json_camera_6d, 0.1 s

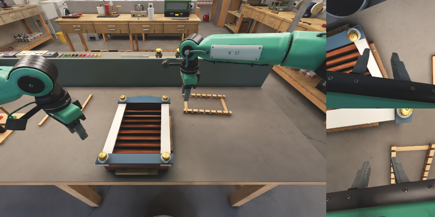R 100 -62 608, 1 70 71, -6 -71 70, 43. L -278 78 443, 1 72 69, -87 -33 36, 43. Base. Head 0 44. Camera 542, 0 -72 -70
{"right": {"position": [0.100, -0.062, 0.608], "rotation": [-0.998, 0.044, -0.035, -0.056, -0.709, 0.703], "gripper": 0.043}, "left": {"position": [-0.278, 0.078, 0.443], "rotation": [-0.489, 0.606, -0.627, -0.872, -0.334, 0.358], "gripper": 0.043}, "base": [0.000, 0.000, 0.000], "head": [0.002, 0.766]}

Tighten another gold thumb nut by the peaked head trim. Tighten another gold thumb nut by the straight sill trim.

{"right": {"position": [0.151, -0.041, 0.576], "rotation": [-0.992, 0.093, -0.085, -0.126, -0.698, 0.705], "gripper": 0.043}, "left": {"position": [-0.316, 0.051, 0.448], "rotation": [-0.238, 0.675, -0.699, -0.971, -0.158, 0.178], "gripper": 0.043}, "base": [0.000, 0.000, 0.000], "head": [0.003, 0.766]}
